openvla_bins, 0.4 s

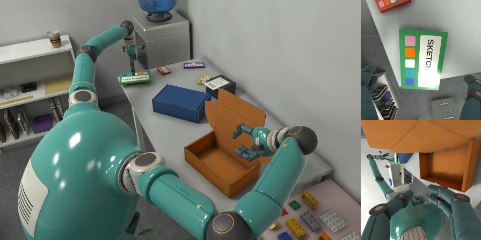R 185 72 904, -49 9 87, 40 91 13, 29, tips 0 -24 145, 12 22 146, -12 22 146. L -271 -306 1644, 4 78 62, 14 61 -78, 126, tips 0 92 134, 12 -91 136, -12 -91 136. Base. Camera 855, -4 -79 -62

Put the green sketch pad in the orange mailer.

128 128 128 128 128 128 57 128 128 128 128 128 128 128 128 128 130 156 149 128 129 129 255 128 122 132 128 133 131 128 133 132 128 128 128
